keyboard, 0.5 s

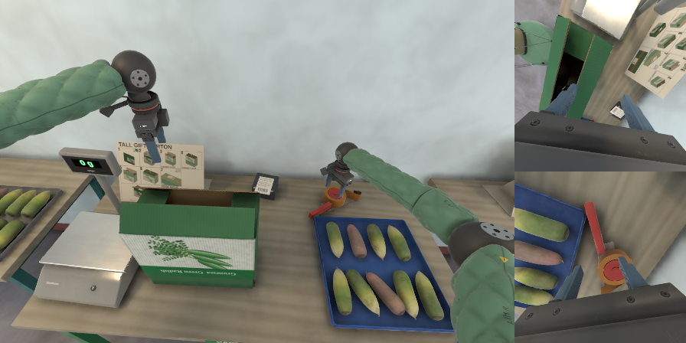R 366 765 721, 0 100 0, -51 0 86, 65. L -268 400 526, -1 100 0, -14 0 99, 80. Base. Camera 915, 2 68 74, 100 -2 0

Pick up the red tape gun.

R> a1 f54 s1 q1
